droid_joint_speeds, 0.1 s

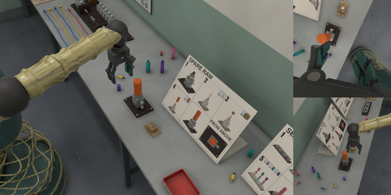R joints 140 26 54 93 134 82 -67, 729 -82 251, -1 0 -100, -90 -44 1, 76. Torso joints 408. Base. Camera 702 -1033 1130, 10 67 -74, 99 -15 0

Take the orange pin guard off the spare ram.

[0.00, -0.34, -0.33, -0.37, 0.26, -0.14, 1.40, 0.32, 0.002, 0.000, 0.000, 0.00]
